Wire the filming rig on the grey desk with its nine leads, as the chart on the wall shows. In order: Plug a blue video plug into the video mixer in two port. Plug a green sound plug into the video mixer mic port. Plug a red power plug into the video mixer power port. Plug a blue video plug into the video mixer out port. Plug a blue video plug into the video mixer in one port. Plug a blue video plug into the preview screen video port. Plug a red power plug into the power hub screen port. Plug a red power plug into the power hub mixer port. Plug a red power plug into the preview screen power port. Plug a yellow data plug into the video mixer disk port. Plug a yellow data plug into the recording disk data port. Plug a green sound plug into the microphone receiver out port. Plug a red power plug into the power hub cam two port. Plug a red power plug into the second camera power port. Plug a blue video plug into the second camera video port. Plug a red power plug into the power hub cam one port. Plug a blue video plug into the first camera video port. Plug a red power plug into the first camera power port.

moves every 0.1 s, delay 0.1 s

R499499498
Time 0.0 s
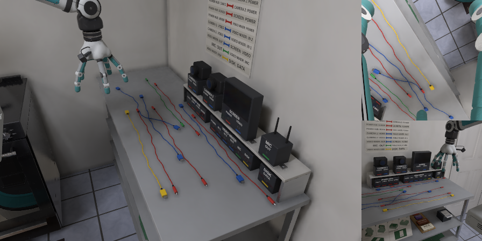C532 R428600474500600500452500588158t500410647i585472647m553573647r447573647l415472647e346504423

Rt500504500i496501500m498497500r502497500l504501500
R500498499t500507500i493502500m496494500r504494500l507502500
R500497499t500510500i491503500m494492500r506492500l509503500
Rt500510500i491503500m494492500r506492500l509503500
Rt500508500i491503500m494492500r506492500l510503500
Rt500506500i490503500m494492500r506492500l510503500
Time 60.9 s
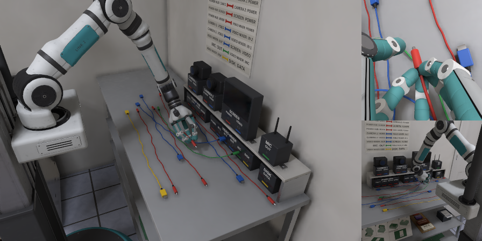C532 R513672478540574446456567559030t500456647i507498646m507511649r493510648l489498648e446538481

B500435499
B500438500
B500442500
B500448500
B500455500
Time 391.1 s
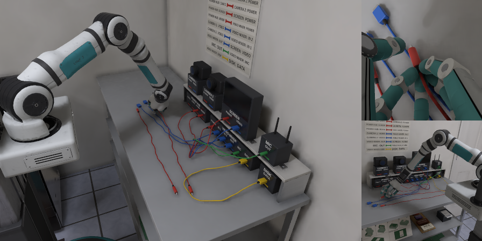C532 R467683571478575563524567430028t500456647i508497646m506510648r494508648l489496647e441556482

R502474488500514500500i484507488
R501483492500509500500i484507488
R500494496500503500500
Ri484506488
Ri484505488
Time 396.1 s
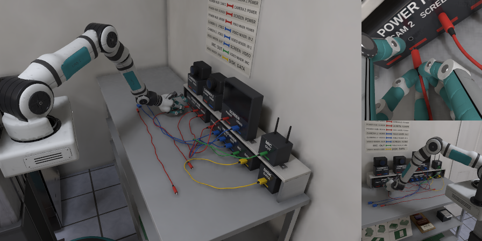C532 R503683571580547538457588482030t500456647i506499645m507511649r493510648l488499648e428568496

R507499502501499497500
R505499501501499498500
R503498500
R503499500
R505499501
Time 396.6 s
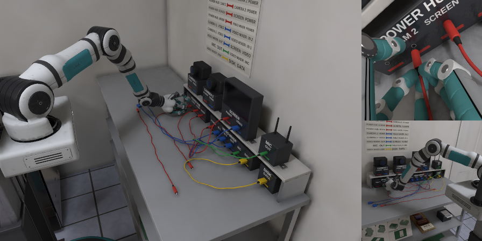C532 R506683572581544540460590482030t500456647i506499645m507511649r493510648l488499648e429571496

R505499501
R504498501
R506497501i497499499r504494497
R508497502i495499499r505492496
R509496502i494498499r506490495
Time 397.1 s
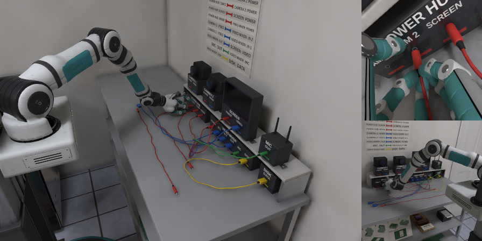C532 R508683573581544540460590482030t500456647i507499645m507511649r493510649l489501647e430572496

R510496503i491499497r507487492
R511495504i489499495r507484490
R512496504r506485491
R506497501r502496498
R501498500i493499497r503494496
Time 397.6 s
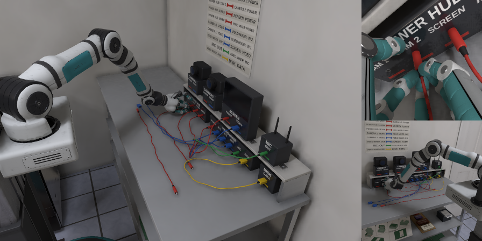C532 R510683573580544540460590482030t500456647i506498646m507511649r494510648l489500647e431573496

R498499499r503491494
R496499497i492500496r502494497
R496499497r501496498l511503494
hold
hold
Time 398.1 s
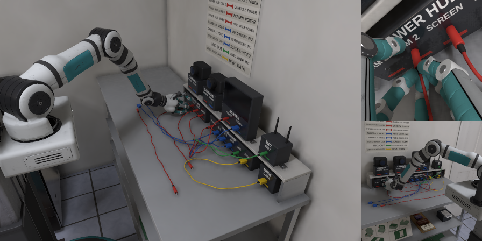C532 R509683573581544540460590482029t500456647i506496646m507510649r494509648l489499648e431572496

Rt500518500i522495500m508512498r489514498l484492498
Ri525495499r487517497l481491497
Ri525495498r489514498l484493498
R500498499i508498501r497505501l494498501
Ri499500501m501502500r501499501l501500501
Ri495501502l502501501
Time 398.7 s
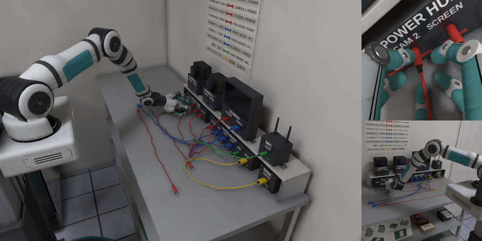C532 R508683573581544540460590482038t500473647i530491645m515521647r483524645l473491645e430572496

hold
R498497498t500496499i502499500m503504500r498503500l496499500
R496494497t500492500i507498500m505507500r495506501l493498501
R492488496t500490500i510497500m507509500r494508501l490497501
R489481495t500489500i511496500m507509500r493509500l489497500
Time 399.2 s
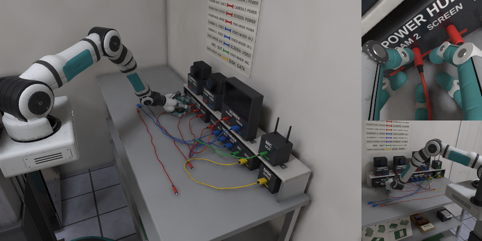C532 R508682573581544540460590482044t500470646i528491647m517524647r483524646l471491646e430571496

R483473493t500490500i510496500m507509500r494509500l490497500
R475469490m504506500
R474471486497498501500
R478479482491495503500m501501500r499501500l498499500
R482485478487492505500
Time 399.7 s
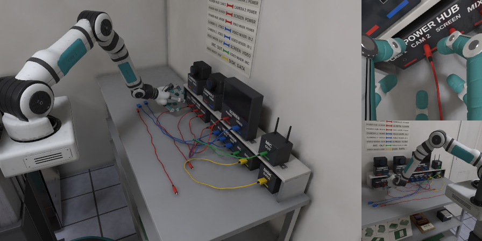C532 R498669568580545540460590480071t500456647i541486647m525535647r475535647l459487647e424555493

R485487473486491505500
R488487468486491505500
R491487464486492506500
R493489459486492507500
R496490454486492507500
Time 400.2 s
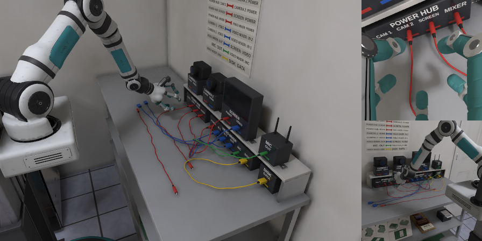C532 R490662553569561539459577452072t500456647i542486647m526535647r475535647l458486647e422537481

R499492451487493507500
R501494450489494507500
R503496450490494507500
R505497450491495507500
R506498450492496507500
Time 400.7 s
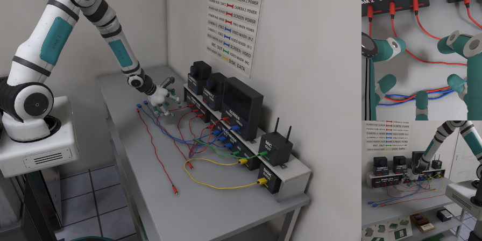C532 R490659526556577531459558430072t500456647i542486647m526535647r475535647l458486647e424523465

R507499450493496507500
R508501451494496507500
R509503450494497507500
R510505450495497507500
R510507451497497508500
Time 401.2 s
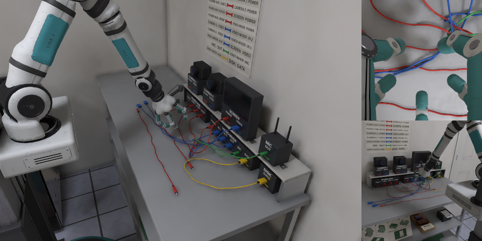C532 R495660500543587524458543420072t500456647i542486647m526535647r475535647l458486647e428518451

R511510451498496508500
R511512451499495508500
R510515452500493508500
R509519455502491509500
R508522463503488509500
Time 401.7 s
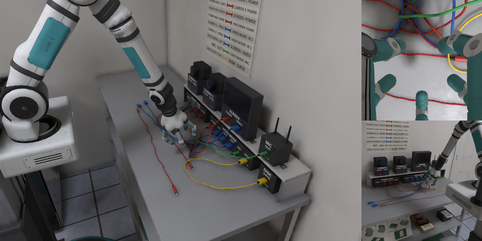C532 R502665474527593524460534415072t500456647i542486647m526535647r475535647l458486647e438519439

R504523473504486508500
R501521484504489505500
R500516494502495502500
R499510499
hold
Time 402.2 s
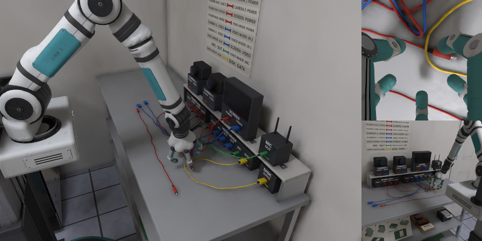C532 R505677462510594533473535410072t500456647i542486647m526535647r475535647l458486647e451528432

hold
hold
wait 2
R499500500
hold
hold
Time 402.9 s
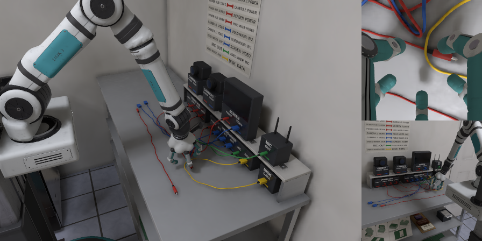C532 R505678462510594533473534410072t500456647i542486647m526535647r475535647l458486647e452529432

hold
Rm495493502r505493502
hold
Rm494493501r506492501
Rm493490499r507490499
Rm492490499r508489498
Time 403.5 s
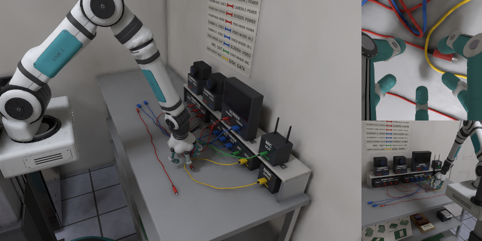C532 R505678462510594533473534410060t500456647i542486647m520528648r480528649l458486647e452529432

Rm494491498
hold
hold
Rm499499500
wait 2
R501507506499508501500
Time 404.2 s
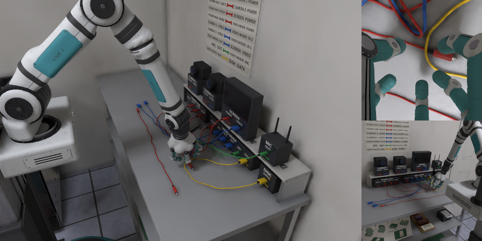C532 R505678462510594533473534410043t500456647i542486647m513518647r487518647l458486647e452529432

R503515511498515501500
R503517509498517501500
R501514503498515501500
R499511500499509500500
R499508499
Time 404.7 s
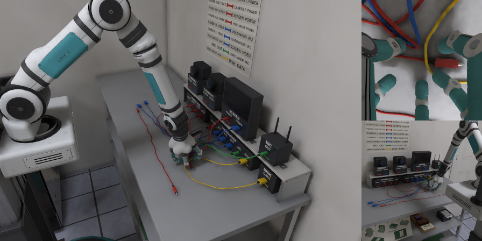C532 R506685466515595527452531418043t500456647i542486647m513518647r487518647l458486647e455533437

R498505501
R498501504
Rr499501500
Rm501502501r498501501
hold
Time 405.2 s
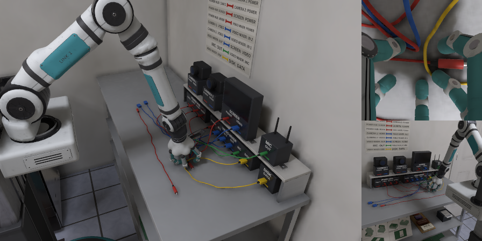C532 R506688467516595526450531419042t500456647i542486647m513517646r488518646l458486647e456535439

Rm501503501r498502501
Rm498498500r501497500
hold
hold
Rr501499500
hold
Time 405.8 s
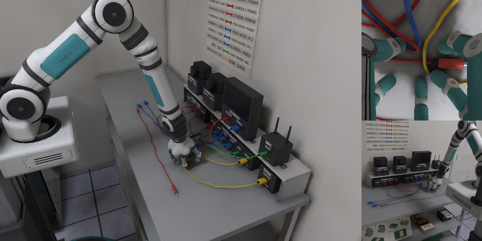C532 R506688467516595526450531419039t500456647i542486647m511516646r488515646l458486647e456535439

hold
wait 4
R499495499
R499490499
R499484498
R499481497
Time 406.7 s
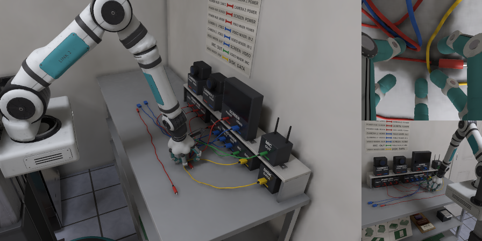C532 R506686467516595526450531419039t500456647i542486647m511516646r488515647l458486647e454534438

R499486497
hold
hold
hold
hold
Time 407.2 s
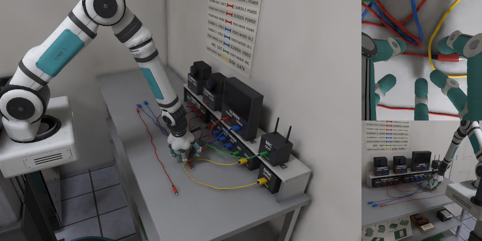C532 R506681466516595526450531419039t500456647i542486647m511516646r488515647l458486647e451530437

Rr500501500
Rm501501500
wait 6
R502504498502508502500
R504509497503516504500
R504511497502518502500
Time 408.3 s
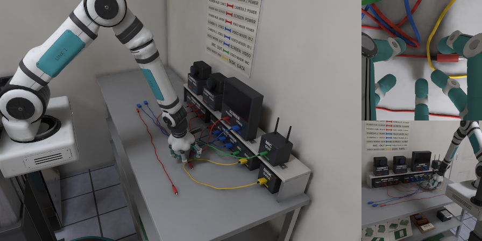C532 R506682466516595527443531424040t500456647i542486647m512517646r488516647l458486647e452531437

R503511498501515500500
R500510499500509500500
R499507500
R499504501
R500501503
